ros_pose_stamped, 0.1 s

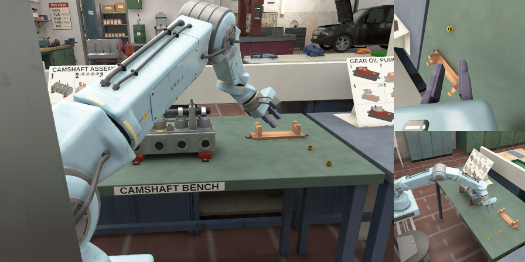R 645 -448 103, 3 -69 -72, -63 54 -55, 26. Base. Camera -208 -170 395, 94 -4 -34, -5 -100 -2
pose: {position: {x: 0.6450, y: -0.4480, z: 0.1035}, orientation: {x: 0.319, y: -0.872, z: 0.356, w: 0.111}}
gripper: {position: 0.0261}
base: {forward: 0.0000, left: 0.0000, turn_left: 0.000}

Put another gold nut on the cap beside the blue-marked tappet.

pose: {position: {x: 0.6420, y: -0.4875, z: 0.0848}, orientation: {x: 0.453, y: -0.792, z: 0.367, w: 0.184}}
base: {forward: 0.0000, left: 0.0001, turn_left: 0.000}
